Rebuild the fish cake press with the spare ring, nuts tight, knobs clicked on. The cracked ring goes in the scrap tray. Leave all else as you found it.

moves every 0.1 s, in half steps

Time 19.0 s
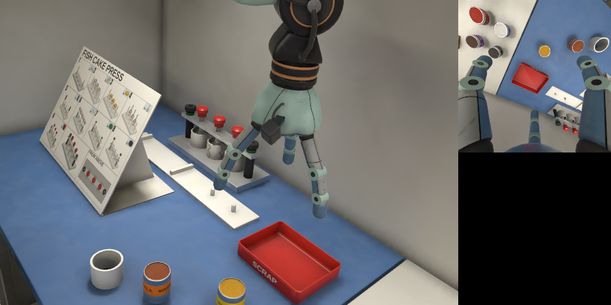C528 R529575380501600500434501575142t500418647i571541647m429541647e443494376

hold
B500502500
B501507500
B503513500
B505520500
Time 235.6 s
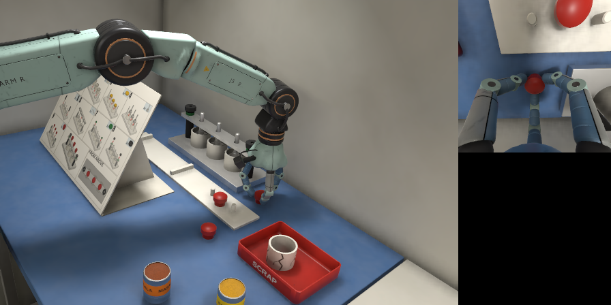C528 R535639468500600500483500599029t500478646i520511646m480511645e459550436

R500478500t500509496m512494495
R500454500
R499426502
R498404504
R491398516
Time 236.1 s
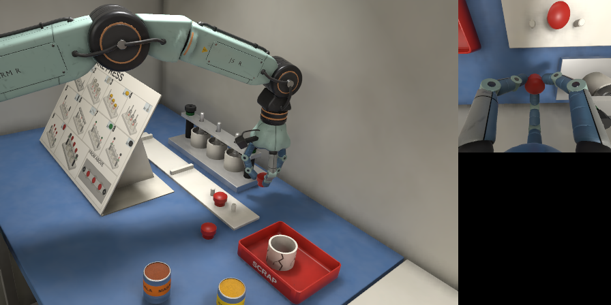C528 R535624468500600500483500599029t500478646i520511646m480511645e457542435

R483402530
R473418551
R461434568
R455452583
R452468586
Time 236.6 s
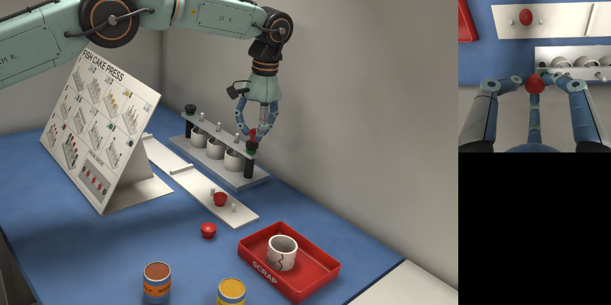C528 R527603483500600500483500599029t500478646i520511646m480511645e450536442

R455490583
R462508573
R475528546
R487534521
R496524505
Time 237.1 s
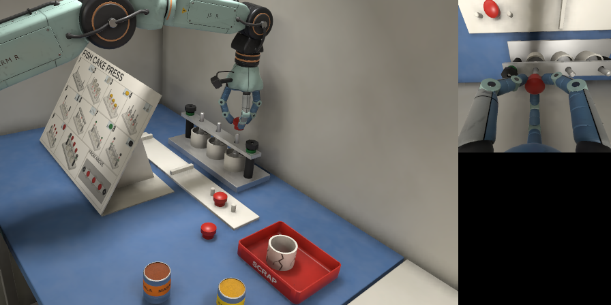C528 R518605499500600500483500599029t500478646i520511646m480511645e447539450

hold
hold
hold
hold
R502502501t500515493i479488489m520489490
R499508502t500524487i470482479m530483480
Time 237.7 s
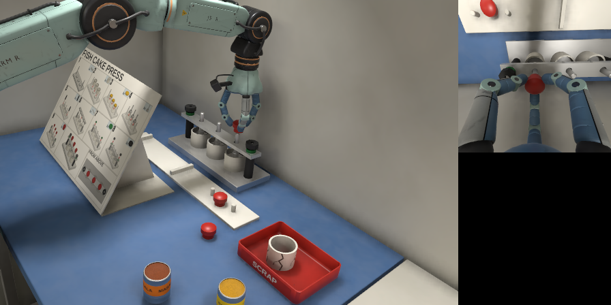C528 R518607499500600500483500599028t500478645i519511646m481511645e447539450

R499510502i469482478
R499510502t500524487
R500510500m529483480
R500510500
R500510500
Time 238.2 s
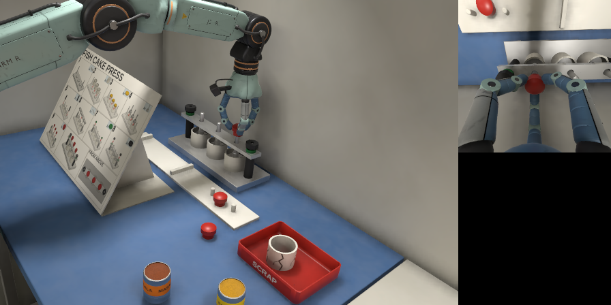C528 R518610500500600500483500599027t500479645i519511645m481511645e447539450

R500510500
R500510500
R500510500
R500512500
R500516500
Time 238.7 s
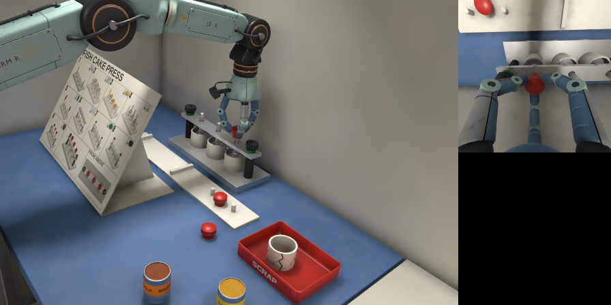C528 R518611500500600500483500599027t500479645i519511645m481511645e447540450

R500520500
R500524500
R500528500
R502530501
R504502502500500500500
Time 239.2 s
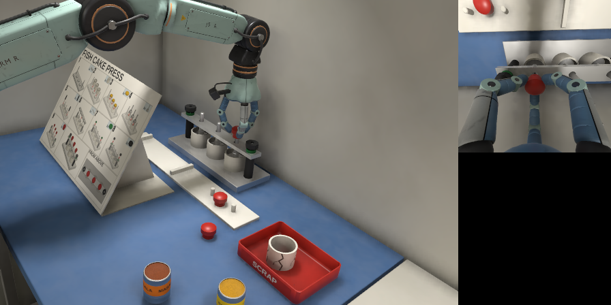C528 R518612500501600501483499599027t500479645i519511645m481511645e447540450

R502502501499500502500
hold
hold
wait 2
R500498500
R500494500
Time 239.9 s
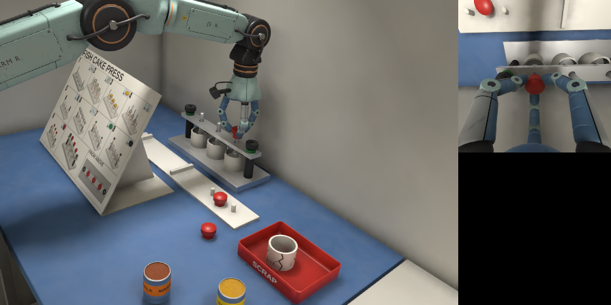C528 R518611500500600500483500599027t500479645i519511645m481511645e447539450

R500492500
hold
hold
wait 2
R500504500t500513495i483490492m516491492
R500506500t500501500i499500500m501500500
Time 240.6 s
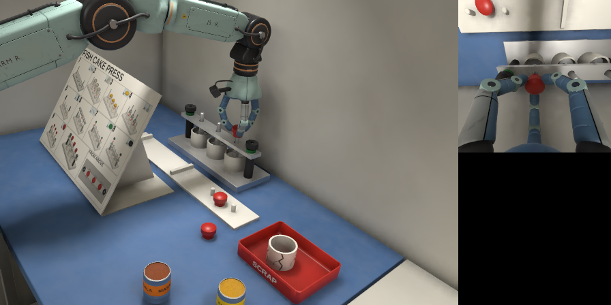C528 R518611500500600500483500599027t500479645i519511645m481511645e447539450

Rt500498500i502501500m498501500
Rt500496500i503502500m497502500
R500496500t500489500i509505500m491505500
R500486500t500484500i514508500m486508500
R501466498t500488501i511506501m489506501
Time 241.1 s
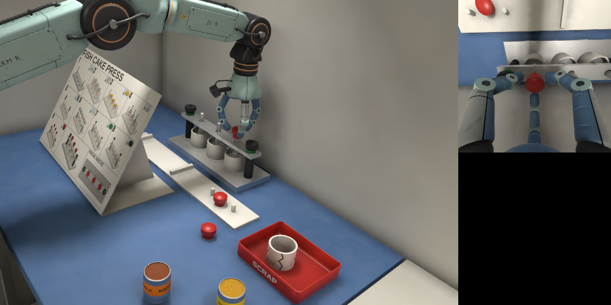C528 R518610500500600500483500599047t500468646i527516646m473515646e447539450

R499452491m494504501
R494464463
R487482432
R481508408
R480530397
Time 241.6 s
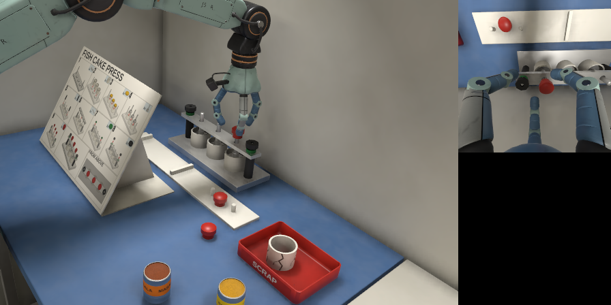C528 R516604486500600501483499599061t500462647i534519647m467519647e443523442

R479540392
R480540397
R480542397497500501500
R480542395
R481544393
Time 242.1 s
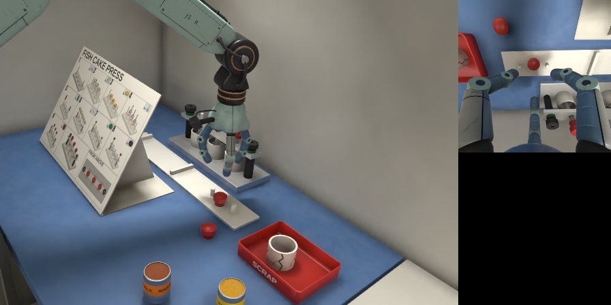C528 R510615457500600500483500599061t500462647i534519647m467519647e439511429

R481544397
R481548404
R482552411
R490552440
R494546467
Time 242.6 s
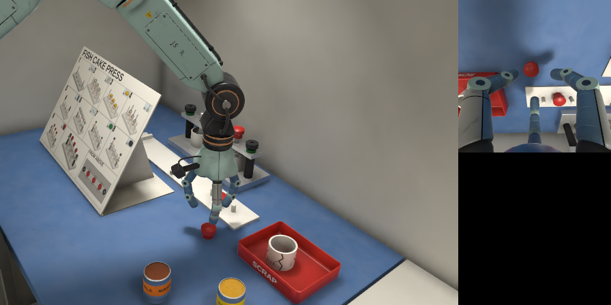C528 R506628433500600500483500599061t500462647i534519647m467519647e442509420

R497526490
hold
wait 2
R500500500
hold
hold
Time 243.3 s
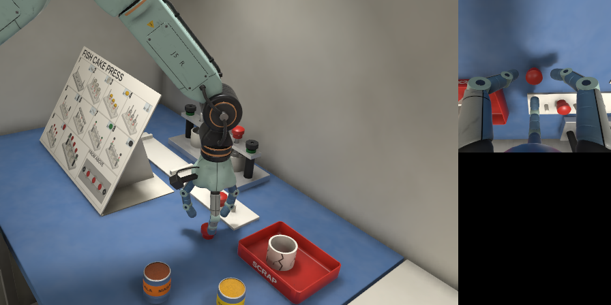C528 R505632431500600500483500598061t500462647i534519647m467519647e443511419

R501518498t500512500i489494500m510494500
R503536497
R503534497t500512500i489494500m511494500
R501520498t500512500i489494500m511494500
R500508500t500503499i496498499m503498499
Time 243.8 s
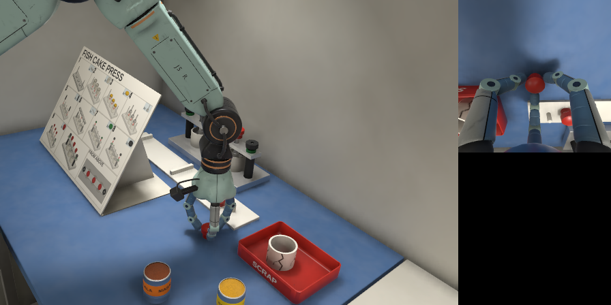C528 R506639431500600499483500598031t500477647i521512647m479512647e446514420

Rt500507498i491495497m508495497
Rt500509496i487493494m512493494
R500496500t500511495i486492493m514492493
R499474502
R499448508t500510496m513493494
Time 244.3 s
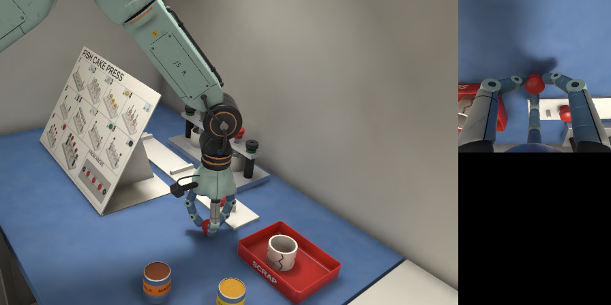C528 R506635431500600500483500599029t500478646i519511646m480511646e445513420

R499424530
R501414555
R501424582
R500442601
R500460610
